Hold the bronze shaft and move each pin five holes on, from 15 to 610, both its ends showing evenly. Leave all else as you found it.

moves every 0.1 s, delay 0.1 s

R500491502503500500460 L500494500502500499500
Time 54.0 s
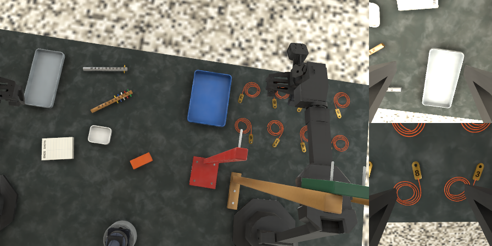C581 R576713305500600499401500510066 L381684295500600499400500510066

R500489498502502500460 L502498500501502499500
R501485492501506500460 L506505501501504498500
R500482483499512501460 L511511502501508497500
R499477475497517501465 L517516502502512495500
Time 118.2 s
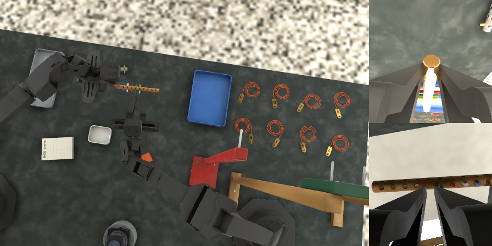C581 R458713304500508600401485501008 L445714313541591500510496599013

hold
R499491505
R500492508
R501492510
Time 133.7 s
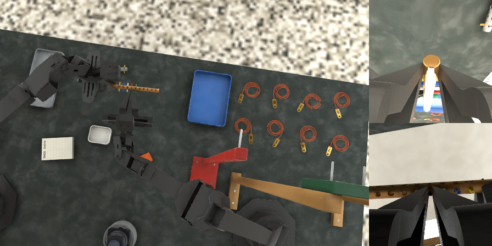C581 R453713308500507600401485501004 L445714313541591500510496599013

R499491496
hold
hold
hold
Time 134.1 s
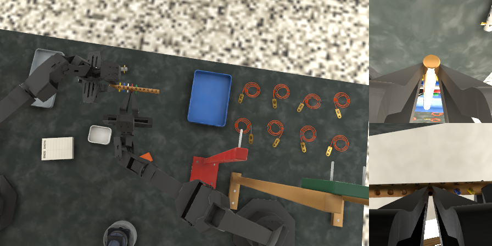C581 R453713307500507600401485501004 L445714313541591500510496599013

R498480497502500503500
R498472497503500504500
R498470498503500505500
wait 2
R498469498
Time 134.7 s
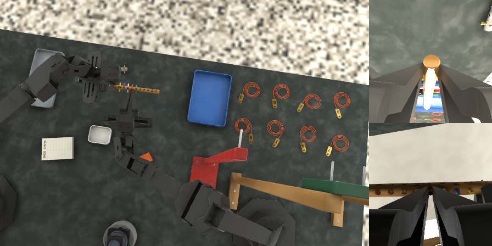C581 R453713307500507600401485501004 L445714313541591500510496599013

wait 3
R499469498
hold
hold
R499469498503500505510
R499469498503500505505
hold
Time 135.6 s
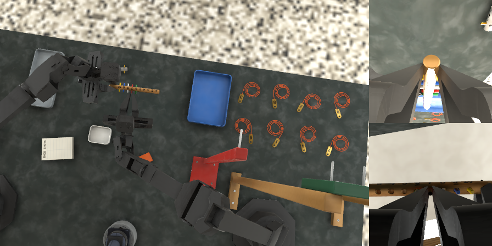C581 R453713307500507600401485501006 L445714313541591500510496599013

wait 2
R499471499
R499471498
R499472496
R499472494
R499472493
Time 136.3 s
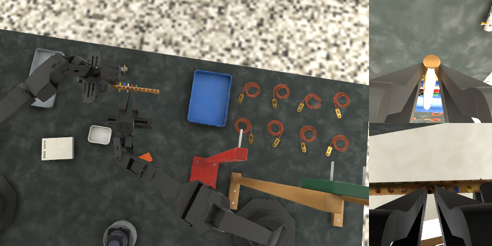C581 R453713307500507600401485501007 L445714313541591500510496599013

R499471491503500506500
R500470489
R505471487503500507500
R515472484
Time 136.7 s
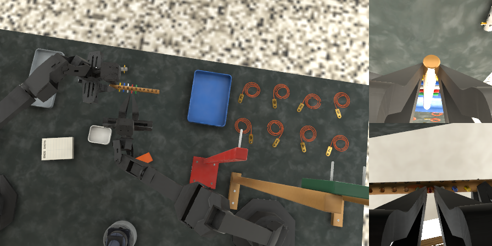C581 R452713304500507600401484501007 L445714313541591500510496599013

R527473484503500507500
R538475485
R539476487
R534477490503500505500
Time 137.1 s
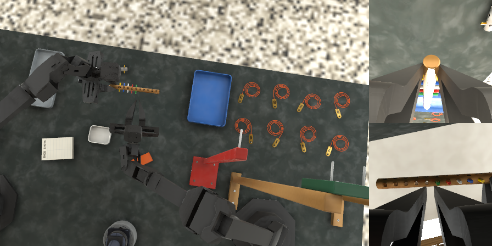C581 R459714300500508600402481501007 L445714313541591500510496599013

R524477493
R514476496
hold
hold
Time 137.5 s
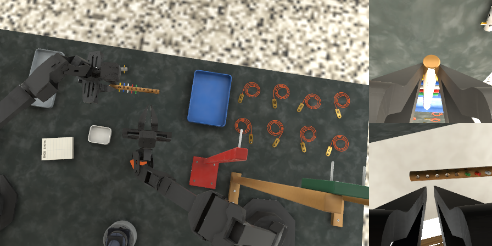C581 R468714296499508600402481501007 L445714313541591500510496599013

hold
R503476489502500505529 L497477498503496496500
R505475478501499505500 L492475495504493495500
R506476469499499505500 L482476491505486494500
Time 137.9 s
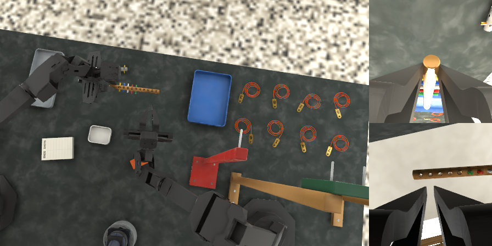C581 R469714296499508600402481501010 L445714313540591500510496599013

R506478467498499505500 L473474489506481493500
R504483477499499504500 L466479485505476493500
R501486488500499503500 L461486483505474493500
R500486496 L460493482504474494500
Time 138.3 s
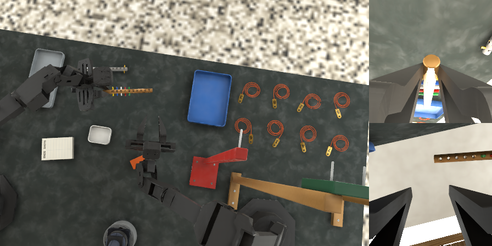C581 R470713287498511599402480501036 L438717309541591507492496600013

L462500482504476494500
L469513485503481496500
L477524488502486498500
L487522494502492498500
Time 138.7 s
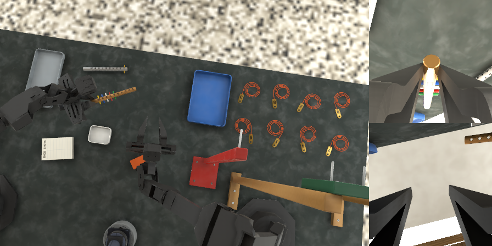C581 R470714286498512599402480500036 L425724303538591517465497594013

L496513498
R499484499 L501509501
L504510501
L504512501
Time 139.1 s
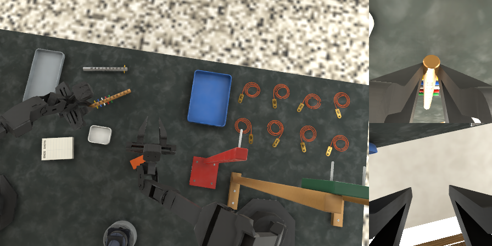C581 R470714286498512599402481500036 L422732301538590520459497591013

L504511501
L503512501
L501513500
L501512500
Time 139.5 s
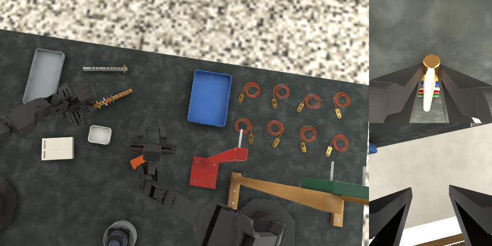C581 R470714286498512599402481500036 L423736302538590521458496591013

L500509500
L500506500
hold
hold
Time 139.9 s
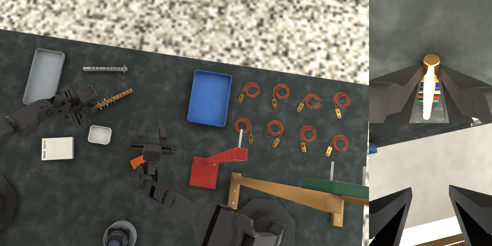C581 R470714286498512599402481500036 L423739302538590521459496591013

L500502500500500500523
hold
hold
hold
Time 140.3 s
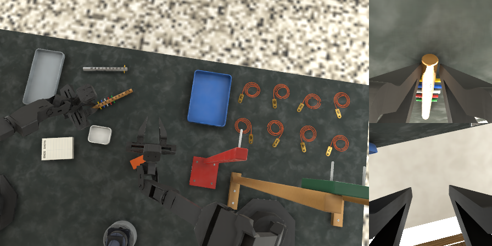C581 R470714286498512599402481500036 L422739302539590522458496591022

L503503494499501500500
hold
L505491496500501499500
L508469500502500497500
L507451501503500496500
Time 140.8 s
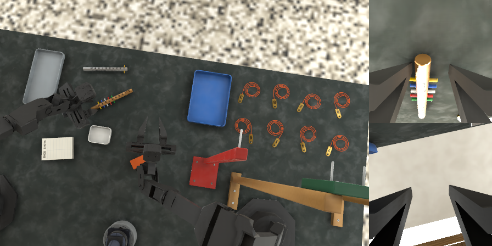C581 R470714286498512599402481500036 L422739303539589522457496590035

L503436501504501496500
L496429499
L486434493504500497500
L480443491
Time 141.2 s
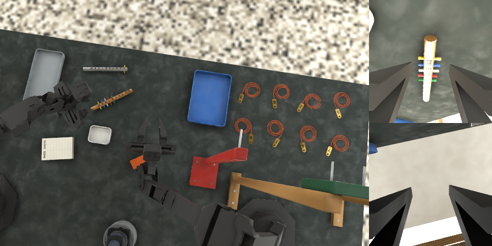C581 R470714286498512599402481500036 L421728301539590521458496591036

L478455490502500498500
L482467492
L489475496
hold
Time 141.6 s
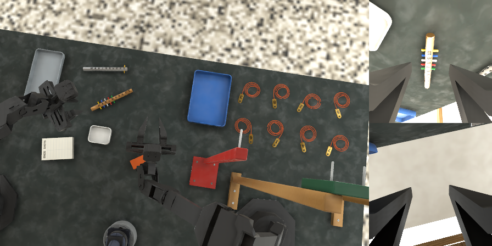C581 R470714286498512599402481500036 L415719298538590521458496591036

hold
hold
L506492504502500498514
L513499508501499499500
